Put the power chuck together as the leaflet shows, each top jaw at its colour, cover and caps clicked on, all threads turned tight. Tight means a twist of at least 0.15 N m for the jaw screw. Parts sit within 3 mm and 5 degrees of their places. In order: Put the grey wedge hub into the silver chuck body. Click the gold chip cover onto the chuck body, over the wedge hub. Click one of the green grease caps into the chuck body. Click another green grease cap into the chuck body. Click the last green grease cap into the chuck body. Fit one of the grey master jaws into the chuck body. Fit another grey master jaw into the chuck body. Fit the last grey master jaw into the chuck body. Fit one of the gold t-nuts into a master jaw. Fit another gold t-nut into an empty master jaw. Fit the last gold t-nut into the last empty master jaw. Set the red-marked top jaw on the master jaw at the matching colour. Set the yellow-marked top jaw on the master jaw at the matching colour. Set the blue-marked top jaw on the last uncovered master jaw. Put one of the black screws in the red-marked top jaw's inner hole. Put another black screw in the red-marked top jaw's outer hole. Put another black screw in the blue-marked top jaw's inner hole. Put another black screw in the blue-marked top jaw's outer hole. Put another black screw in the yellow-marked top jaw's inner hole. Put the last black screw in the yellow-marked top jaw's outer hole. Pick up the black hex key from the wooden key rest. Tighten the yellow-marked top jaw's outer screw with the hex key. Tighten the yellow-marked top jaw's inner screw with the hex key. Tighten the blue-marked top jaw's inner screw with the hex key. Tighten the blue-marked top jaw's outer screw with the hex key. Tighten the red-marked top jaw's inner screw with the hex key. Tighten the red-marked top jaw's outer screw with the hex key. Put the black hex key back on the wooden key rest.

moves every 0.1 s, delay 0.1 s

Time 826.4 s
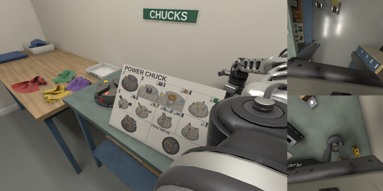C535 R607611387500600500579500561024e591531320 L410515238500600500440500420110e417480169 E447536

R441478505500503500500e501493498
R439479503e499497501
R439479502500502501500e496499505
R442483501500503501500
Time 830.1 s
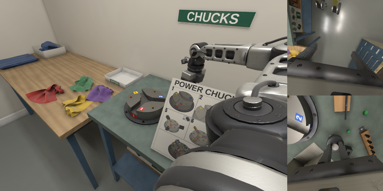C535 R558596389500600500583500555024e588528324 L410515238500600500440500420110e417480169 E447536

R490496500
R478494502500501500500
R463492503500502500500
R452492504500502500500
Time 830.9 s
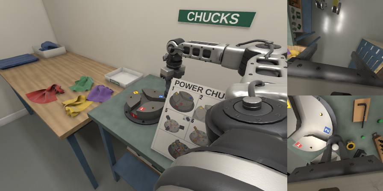C535 R528593391500600500586500552024e572535337 L410515238500600500440500420110e417480169 E447536

R443498500
R451500500501502500500
R469506500
R487512500500501500500
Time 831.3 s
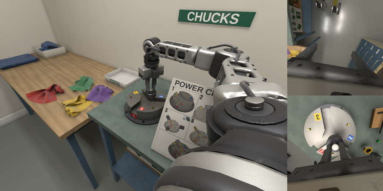C535 R507593391500600500587500549024e561539343 L410515238500600500440500420110e417480169 E447536

R499509499
R501502499
hold
hold
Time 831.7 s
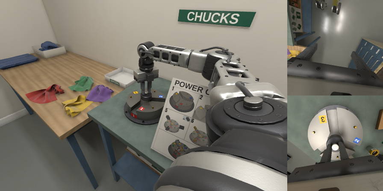C535 R504597391500600500588500548024e558540344 L410515238500600500440500420110e417480169 E447536

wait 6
R500497499
hold
hold
hold
Re501495500
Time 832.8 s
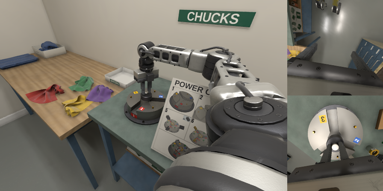C535 R504597391500600500588500548024e558540344 L410515238500600500440500420110e417480169 E447536

Re500492501
Re500491501
Re501490501
hold
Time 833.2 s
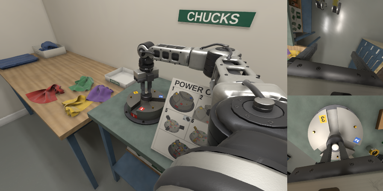C535 R504597391500600500588500548024e558538344 L410515238500600500440500420110e417480169 E447536

Re500491500 Le500500501
Re499489500 Le500500499
Re499489500 Le500500499
Re499491499
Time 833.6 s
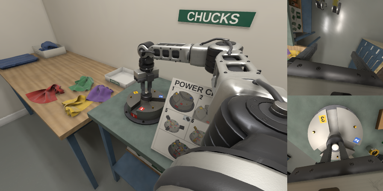C535 R504597391500600500588500548024e558534344 L410515238500600500440500420110e417480169 E447536

R500497500e498491500
Re498491500
Re497488500
Re497488500
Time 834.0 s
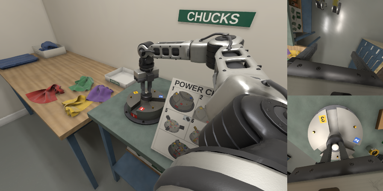C535 R504597391500600500588500548024e557530344 L410515238500600500440500420110e417480169 E447536

Re497489500
hold
hold
hold
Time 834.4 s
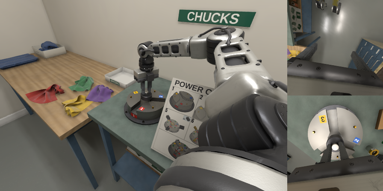C535 R504597391500600500588500548024e556526344 L410515238500600500440500420110e417480169 E447536

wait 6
R500500501501500500500
R500502502
R500503502
R499502501
